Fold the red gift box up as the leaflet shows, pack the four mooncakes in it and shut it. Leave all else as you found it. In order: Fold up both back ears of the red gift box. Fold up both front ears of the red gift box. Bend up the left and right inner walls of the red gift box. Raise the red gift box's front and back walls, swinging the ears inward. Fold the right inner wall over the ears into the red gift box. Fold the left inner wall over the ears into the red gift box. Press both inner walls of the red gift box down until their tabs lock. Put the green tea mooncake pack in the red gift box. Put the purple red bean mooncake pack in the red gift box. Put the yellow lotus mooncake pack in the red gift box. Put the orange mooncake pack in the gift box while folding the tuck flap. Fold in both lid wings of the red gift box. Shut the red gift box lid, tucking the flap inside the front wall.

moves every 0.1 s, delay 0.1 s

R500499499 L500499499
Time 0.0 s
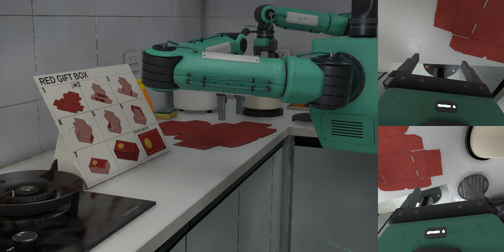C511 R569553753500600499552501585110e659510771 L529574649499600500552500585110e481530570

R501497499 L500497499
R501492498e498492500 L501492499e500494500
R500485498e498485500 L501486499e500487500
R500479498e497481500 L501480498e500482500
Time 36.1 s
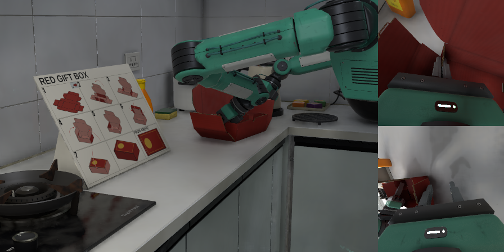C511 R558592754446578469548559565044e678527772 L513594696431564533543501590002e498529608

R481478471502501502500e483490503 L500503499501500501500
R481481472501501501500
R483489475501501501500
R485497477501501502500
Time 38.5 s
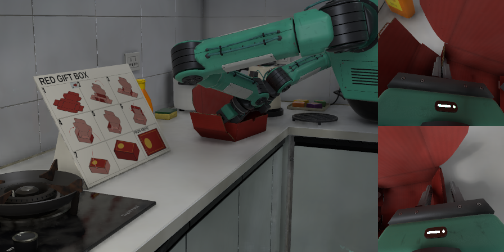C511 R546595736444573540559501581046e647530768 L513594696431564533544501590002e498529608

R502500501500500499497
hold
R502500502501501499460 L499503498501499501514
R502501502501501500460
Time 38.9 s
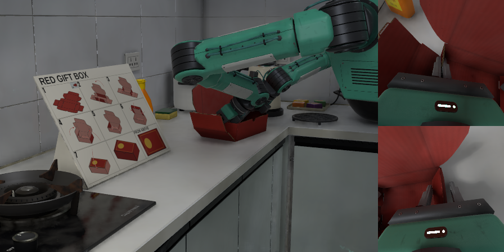C511 R546595735444573539558501581035e647529768 L513593697431565534544500590002e498529608

R502502503500500500473
hold
L501494498499500498500
L504479495495500493500
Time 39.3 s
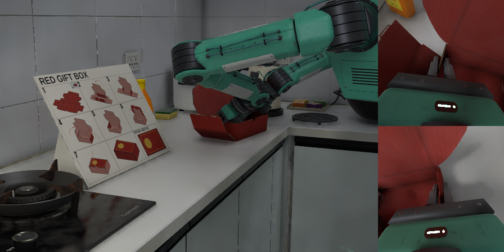C511 R547595737445573540559500581013e648530768 L513593696431565533543501590016e498529608

L504469493494501489500e492477490
R501502499 L502471492495504486500
R501503499 L499477491495506483500
L496481489496507482500
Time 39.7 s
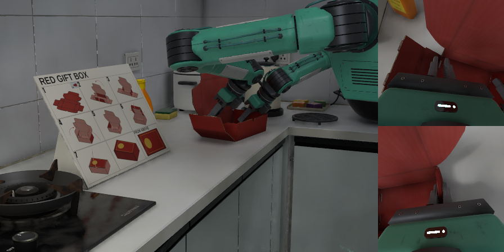C511 R546595737444573540559500581010e648530768 L514582693446579529547500588016e495521602

L495483488497508481500
L496484488497508481500
L492485485499507483500
L486488479501506484500e498493460
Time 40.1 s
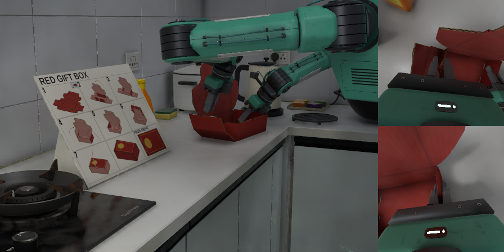C511 R547595737445573540559500581009e648530768 L512575688474592530556490582016e492515588

L479493472503504486500e500496451
L473496467506502488500e504500446
L473504467508501489500
L477513472510501489500
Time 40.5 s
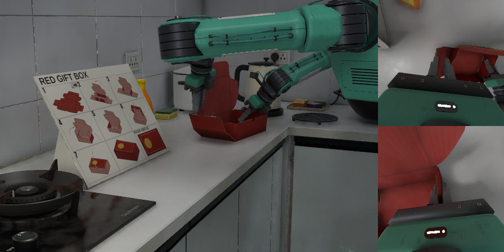C511 R547595737445573540559500581008e648530768 L502572676495593537557473578016e492514566

L482522479512501488500
L488529487513500489500
L495534495512500491500
L501537501510500493500
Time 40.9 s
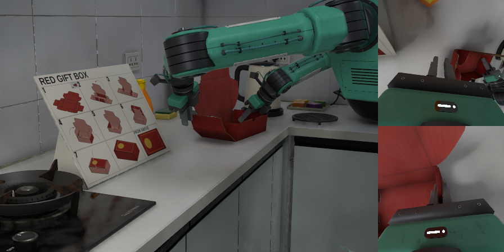C511 R546596737445573540559500581008e648530768 L495583668511584553551450570016e497520548

L503529503506500495500
L503513502503500498500
L502502501
hold
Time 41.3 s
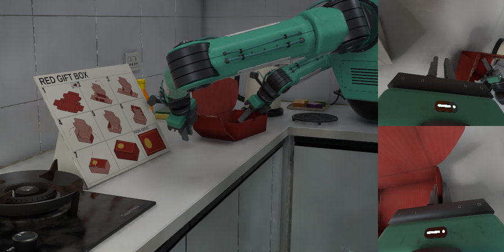C511 R546596737445573540559500581008e648530768 L495593669516579560548441565016e499527546

hold
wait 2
L502499502
hold
L501499501
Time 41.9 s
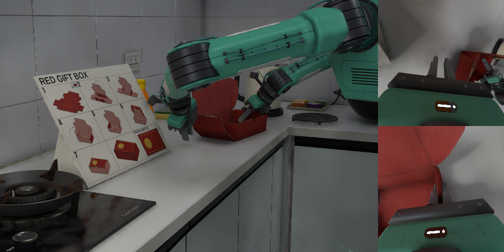C511 R546596736445573541559500581008e648530768 L496593669516579560548441565016e499527547

hold
R500503499499500499500
L501499500500500500528
L505500505
L511501512500499501500e496500512
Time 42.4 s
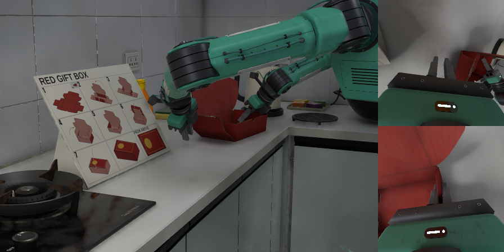C511 R546596736445573541559499581008e647530768 L496593669516579560548441565022e499527547

L514498516501499502500
L514492517501499502500
L515485520501498502500
L517479524501498502500
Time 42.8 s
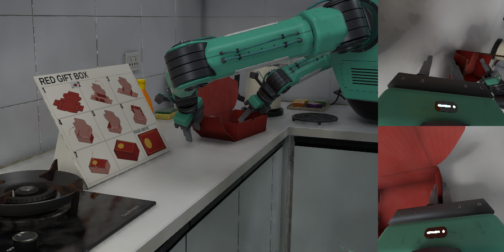C511 R546596736445573541559499581008e647530768 L501592675513578561548441565044e497527552

L520478526501499501500
L521479527501499501500
L519486525502499502500e495498525
L517496522502499502500e497502523
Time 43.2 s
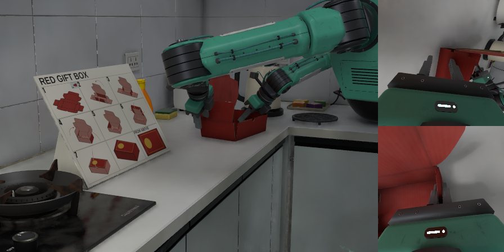C511 R546596736445573541559500581008e647530768 L509583687510578562548442566044e495527561

L515502519501498503500
L514506517499498504500
L510508512496497508500
L506508505493496513500
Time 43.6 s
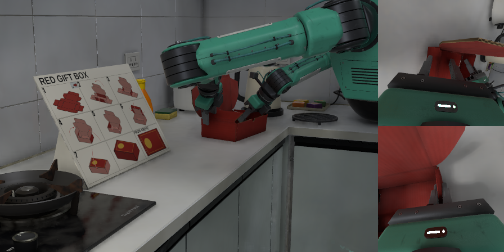C511 R546596736445573541559499581008e647530768 L515583695505578563549443566044e494528570

L503507501492496515500
L502508501492496516500
L502509501492497516500
L502510501492498516497e501500528
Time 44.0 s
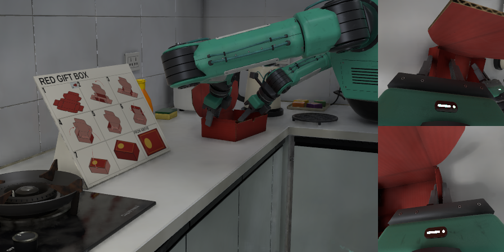C511 R546596736445573541559499581008e647530768 L516586697483583554554462575045e494529580

L501510501492498516508
L502509501492499516500
L501509499493499515500
L499510497495499514500
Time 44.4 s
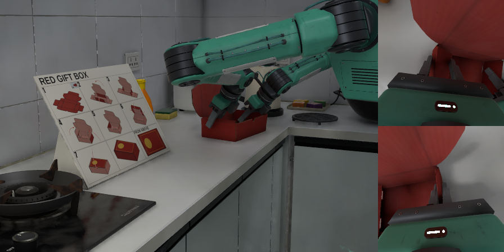C511 R546596736445573541559499581008e647530768 L517589697460581543558486580044e495529593

L496510493498500511500
L494507490500500508500
L493503489499500506500e499498497
R501502500 L493500490496500505500
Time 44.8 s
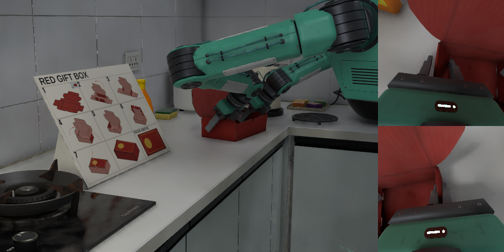C511 R546596736445573540559499581008e647530768 L516592695446574540559499581044e496532597

L494499492
L496500494
L497500495498499501500
hold
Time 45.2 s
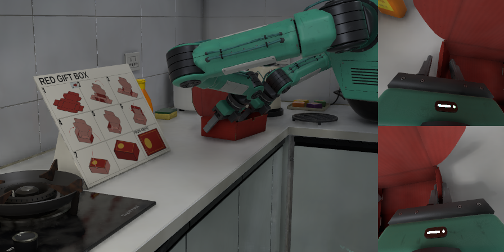C511 R546596736444573540559501581008e647530768 L514592693444573539560504580045e496530596

hold
hold
hold
hold
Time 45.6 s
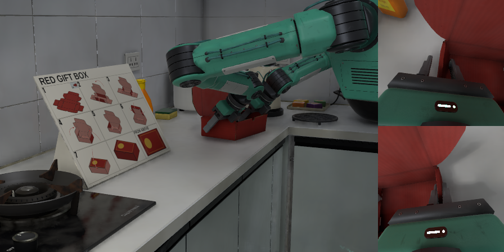C511 R546596736444573539559501581008e647530768 L514593693443573538559505580045e496530597

hold
hold
hold
hold
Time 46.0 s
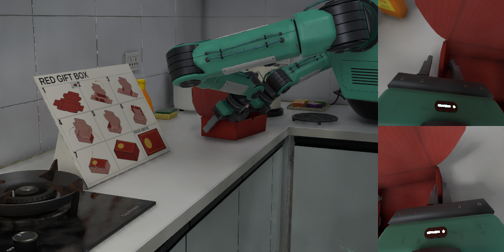C511 R546596736444573539558501581008e647530768 L514593693443573537559505581044e496530597

hold
R503502504503501497535 L499500497497500502500
R505501506505501495500e493494500 L498501496495500503500
R506500507506500495500e493492500 L497501495496499503500
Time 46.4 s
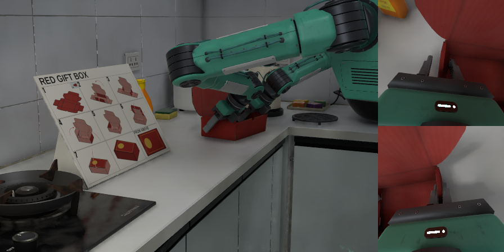C511 R546596736445573541559499581012e647530768 L514593693442573537559507580044e496530597

R505499506506500496500 L498502496497500502500
R505502505505500497500 L498505496498500501500
R505505505503500498500 L498508495
R505508505 L498510495
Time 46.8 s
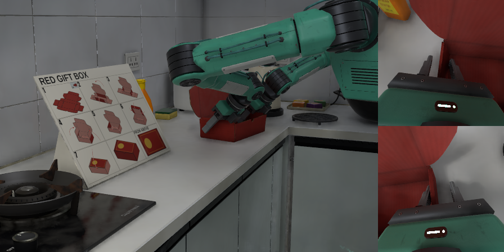C511 R548596738449573546558490581045e645528768 L513593692440572534559511580044e496530598

R505510506 L497511495
R506509508 L496508494
R507505509 L495505493
R508502511 L494502492
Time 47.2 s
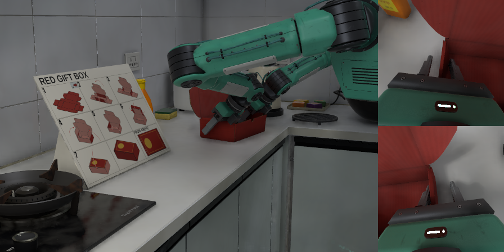C511 R548596738449573546558490581046e645528768 L513594691441573533558511580044e496531598

R508500511503500499507 L494499492
R507499511 L494499493
hold
hold
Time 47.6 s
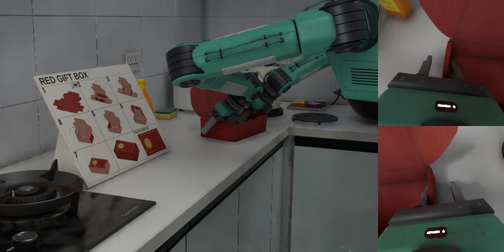C511 R549596739449574545557490581048e647528769 L512594690441574533559511580046e496530596

L497501495500500502508
L497501495
hold
hold
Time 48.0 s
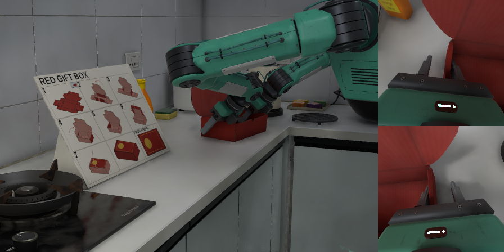C511 R549596740449573545557490582048e648527769 L512594690441573533559511580047e496530596

R503505507 L498504496e500499500
R503509507 L498508496e500501500
R503513506 L498512496
R503516506 L499515497
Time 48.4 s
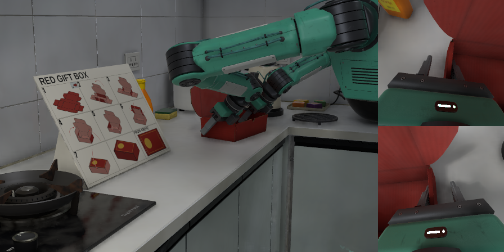C511 R549596740449574544557490582048e648528769 L512595690441574533559511580046e496530596

R502518505 L499517497
R502520505 L499519497
R502520505 L499518498
L498518498
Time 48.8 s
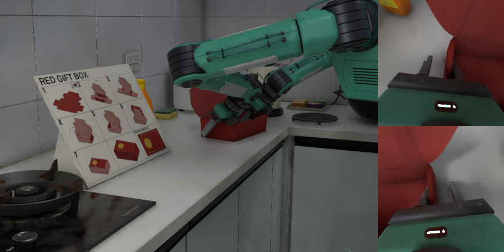C511 R549598739449575543557492582046e648529768 L512596690443575533559509580044e496531596

R501519506 L498517498
R501518506
Re493508496
hold
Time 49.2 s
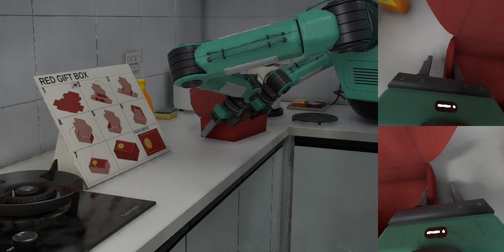C511 R549598739450576542557492582045e647529768 L512596690444576533559509580044e496531596

hold
hold
hold
hold
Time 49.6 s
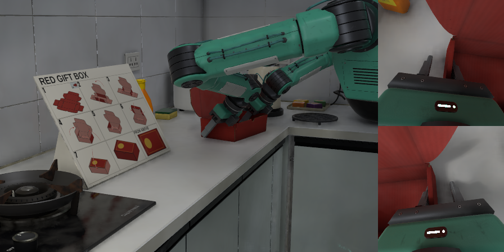C511 R550598739450576542557492582045e647528768 L512596690444576533559509580044e496531596

hold
R501518506 L498518498
R501519506 L498519498
R501520506 L498520498
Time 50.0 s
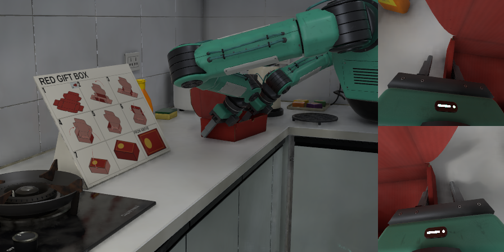C511 R550598739450576542557492582045e647528768 L512596690444576533559509580044e496531596

hold
hold
hold
hold
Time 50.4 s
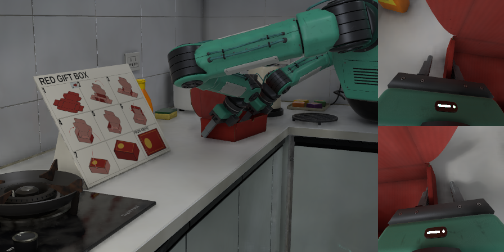C511 R550598739451576542557492582045e647528768 L512597690445577533559508580044e496531596

hold
hold
hold
hold
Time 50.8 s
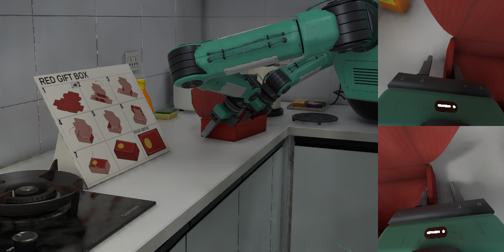C511 R550598739451576542557492582045e647528768 L512597690445577533559508580044e496531596

hold
hold
hold
R500512506 L497512498
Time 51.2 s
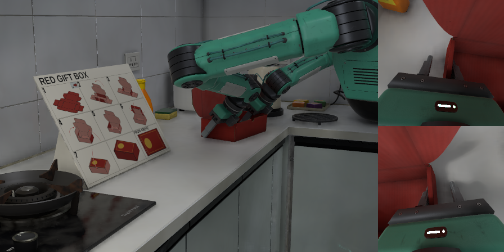C511 R550598739451577541557492582045e647528768 L512597690445577533559508580044e496531596

R500506506 L497506498
R500502506 L497501498e501500505
R501498507 L497498498
R502496507 L497495497
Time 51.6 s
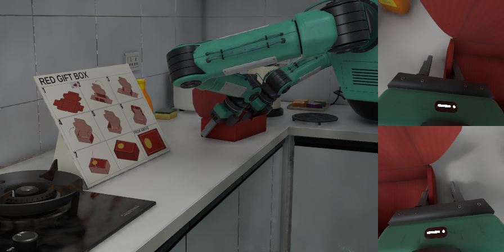C511 R550598739451576543557491582047e647528769 L512596690443576532559510580045e496530596

R503495508 L497494495
R504497507 L497497495
hold
hold
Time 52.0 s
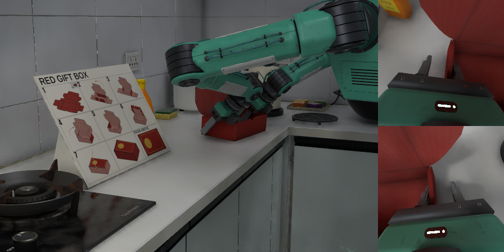C511 R549596740449573545557490581048e648528769 L512594690441573534559510580048e495530596

L496501495
L496502495498499501506
R503505504 L496505495
R503509504 L497509495
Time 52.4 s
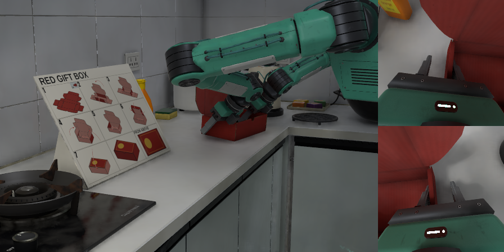C511 R549596740449573545557489581048e648528769 L512594690441573535560510580047e495530596

R503512504 L497511495
R503514504e497505498 L498514496
R503516503e496507497 L498516496
R503517503e497510497 L498517496500499505500
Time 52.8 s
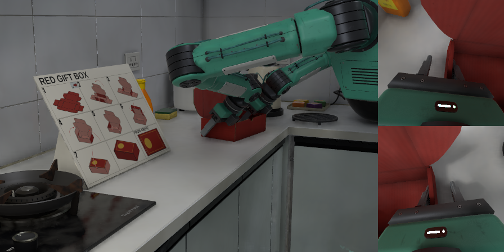C511 R549598740450575544558490581046e647528768 L512596690443575534560510580046e496530596

R503518503 L498518496
R503519503 L498518496
hold
hold
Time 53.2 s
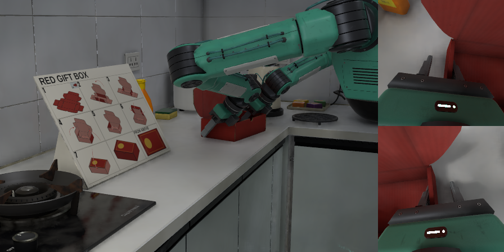C511 R549598740451576543558491581045e647528768 L512596690444576534559508580045e496531595

hold
R499505499506501502517 L501506500
R498491494 L504493503e502498513
R502473489 L510477501e500491513
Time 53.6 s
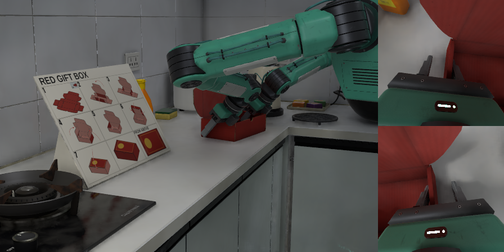C511 R549598740452577543558491581061e646528768 L512596690444575534560509580044e496531595

R512457488 L515463496e498485507
R525454492502505502500 L515457491499503501500e496479499
R533461502498511501500 L510460489498507500500e494476490
R539476519495516500500 L500468492497515498500e492473476
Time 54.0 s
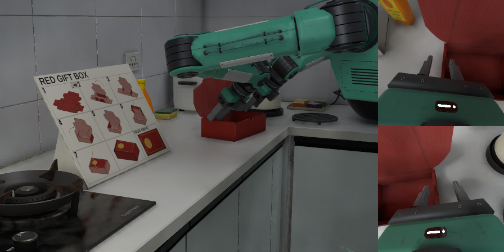C511 R556581736453574548562490578062e648522770 L518580688442573535562513578044e495525598

R544488534493519499500 L491475495495522497500
R545496543493519499500e551492507 L488477495493525497500
R544500547494517500500e553489504 L488476495493527497500
R542502547494515500500 L488477495494528496500
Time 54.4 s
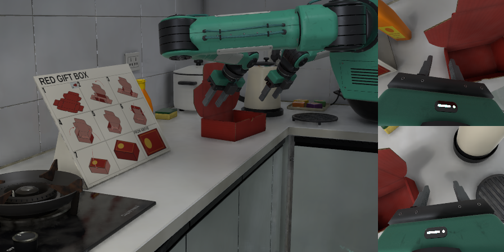C511 R575576752467579551581496559062e666517773 L514569686458579545584516552044e491512584

R542502547494515499500 L487478494494528496500
R542501547494515499500 L488478494494527496500
R542501548494515500500 L487477494493527496500
R542502546495514500500e539492491 L488477493493527497500
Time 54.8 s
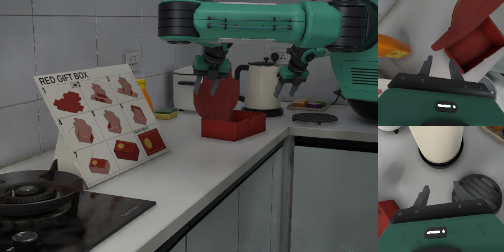C511 R594576773479584550592500539062e690514772 L508559684483585549599513511044e491502569

R542502546495515499500e535492491 L488477492493528497500
R540502548495515499500e530494491 L488477491493528496500
R538503549495514500500e523493492 L488477491494528496500
R535504549495512500500e518497493 L488478491494528496500
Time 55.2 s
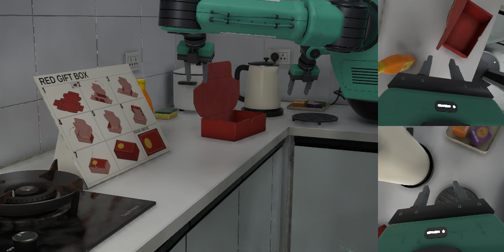C511 R612578794490588546599502517062e707511768 L503548680508591542595507468044e492496564

R533504550496511499500e510499496 L489479491494526497500
R532506552496511499500 L494486494496516498500
R531506552496511500500
R531506552496511500500
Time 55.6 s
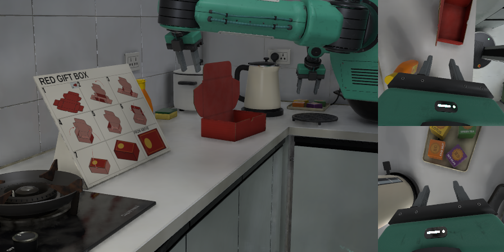C511 R627580817499592540600502499062e713510765 L499541678523592531581500441044e492495567

R530506551497511500500
R530506552497511500500
R530507552496511499500e481502507
R529507551496511499500e474503509
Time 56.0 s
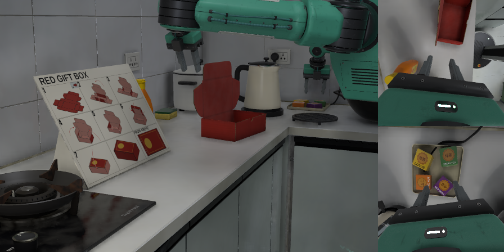C511 R641584841505594534598501482062e711511766 L499541678522593530581500441044e492495568

R527505548497510500500e469506511
R516502528499506500500
R505500508
hold
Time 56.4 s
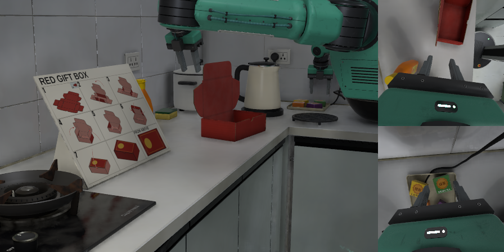C511 R650586857509595529595500470062e701512770 L499541678522593530581500441044e492494568

hold
R500499498500500500500
R500499499
L499500498
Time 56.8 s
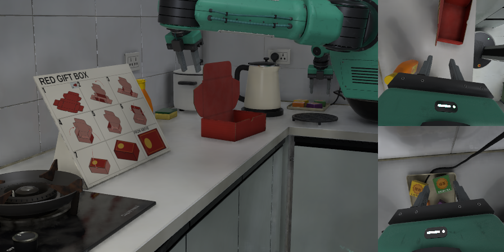C511 R650586857509595529595500470062e701512770 L499541678522593530581500441044e492494568

L499500497
L499500497
hold
hold
